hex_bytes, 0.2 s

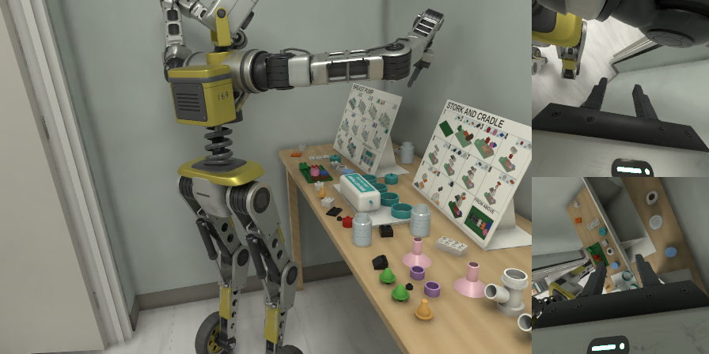R 449 216 1379, -29 88 37, 94 34 -9, 52. L -230 200 1492, -60 78 -15, -67 -39 63, 46. Base. Camera 552, -3 36 93, 100 9 0

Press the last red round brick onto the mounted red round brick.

7FB8027FE80080080087680080080080080080095C80080067D
